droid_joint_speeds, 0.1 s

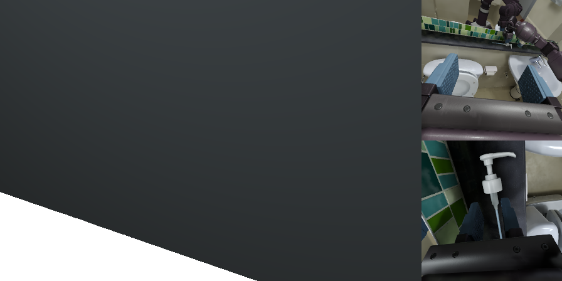R joints 58 76 -33 74 -115 105 142, 645 -597 66, -14 -29 -95, -70 70 -12, 30. L joints 68 45 -2 134 -105 70 31, 519 84 383, 47 -87 -17, -86 -49 14, 94. Torso joints 190. Camera 1535 -676 911, -80 24 -55, 32 95 -5

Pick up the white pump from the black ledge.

[-0.07, -0.11, -0.05, -0.08, -0.07, -0.15, 0.01, 0.68, 0.00, 0.00, 0.00, 0.00, 0.00, 0.00, 0.00, 0.00, 0.000]
